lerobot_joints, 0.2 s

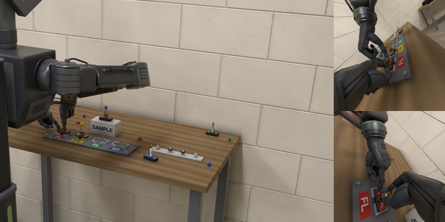R joints 85 26 -111 122 36 -57 74, 402 32 916, 0 0 -100, 74 67 0, 3, tips 13 28 105, 15 49 106, 5 38 58, -8 35 52, -18 34 47. L joints 73 62 -111 124 46 -16 18, 389 106 876, 9 -21 -97, -42 88 -23, 0, tips 28 -66 79, 24 -92 102, 4 -34 54, -8 -32 50, -18 -32 46. Torso joints 761. Base. Camera -1048 -973 1567, 89 33 -31, 37 -93 5
{"right_j1.pos": 85.1, "right_j2.pos": 26.0, "right_j3.pos": -111.1, "right_j4.pos": 122.3, "right_j5.pos": 36.2, "right_j6.pos": -57.1, "right_j7.pos": 73.7, "right_grip.pos": 4, "right_thumb_x.pos": 12.7, "right_thumb_y.pos": 28.1, "right_thumb_z.pos": 104.7, "right_index_x.pos": 14.5, "right_index_y.pos": 49.4, "right_index_z.pos": 105.8, "right_middle_x.pos": 5.4, "right_middle_y.pos": 38.0, "right_middle_z.pos": 58.0, "right_ring_x.pos": -7.9, "right_ring_y.pos": 34.9, "right_ring_z.pos": 52.1, "right_little_x.pos": -18.0, "right_little_y.pos": 33.7, "right_little_z.pos": 46.8, "left_j1.pos": 72.7, "left_j2.pos": 61.6, "left_j3.pos": -111.3, "left_j4.pos": 123.7, "left_j5.pos": 46.1, "left_j6.pos": -16.2, "left_j7.pos": 17.6, "left_grip.pos": 0, "left_thumb_x.pos": 27.8, "left_thumb_y.pos": -65.7, "left_thumb_z.pos": 79.4, "left_index_x.pos": 24.5, "left_index_y.pos": -92.2, "left_index_z.pos": 101.8, "left_middle_x.pos": 4.4, "left_middle_y.pos": -33.8, "left_middle_z.pos": 53.8, "left_ring_x.pos": -8.1, "left_ring_y.pos": -31.5, "left_ring_z.pos": 49.7, "left_little_x.pos": -18.5, "left_little_y.pos": -31.7, "left_little_z.pos": 45.9, "t1.pos": 761.3, "forward.pos": 0.0, "left.pos": 0.0, "turn_left.pos": 0.0}

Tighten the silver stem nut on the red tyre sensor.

{"right_j1.pos": 85.2, "right_j2.pos": 26.0, "right_j3.pos": -111.0, "right_j4.pos": 122.4, "right_j5.pos": 36.3, "right_j6.pos": -57.1, "right_j7.pos": 73.7, "right_grip.pos": 10, "right_thumb_x.pos": 13.7, "right_thumb_y.pos": 23.1, "right_thumb_z.pos": 104.7, "right_index_x.pos": 12.5, "right_index_y.pos": 54.4, "right_index_z.pos": 105.8, "right_middle_x.pos": 5.4, "right_middle_y.pos": 37.9, "right_middle_z.pos": 57.3, "right_ring_x.pos": -8.0, "right_ring_y.pos": 34.9, "right_ring_z.pos": 52.3, "right_little_x.pos": -17.5, "right_little_y.pos": 33.7, "right_little_z.pos": 45.9, "left_j1.pos": 72.8, "left_j2.pos": 61.4, "left_j3.pos": -111.5, "left_j4.pos": 123.5, "left_j5.pos": 46.1, "left_j6.pos": -16.9, "left_j7.pos": 17.6, "left_grip.pos": 0, "left_thumb_x.pos": 27.9, "left_thumb_y.pos": -66.4, "left_thumb_z.pos": 79.5, "left_index_x.pos": 24.0, "left_index_y.pos": -84.9, "left_index_z.pos": 104.3, "left_middle_x.pos": 4.4, "left_middle_y.pos": -33.8, "left_middle_z.pos": 53.7, "left_ring_x.pos": -8.4, "left_ring_y.pos": -31.3, "left_ring_z.pos": 50.1, "left_little_x.pos": -18.4, "left_little_y.pos": -31.8, "left_little_z.pos": 45.8, "t1.pos": 761.1, "forward.pos": 0.1, "left.pos": -0.1, "turn_left.pos": 0.0}
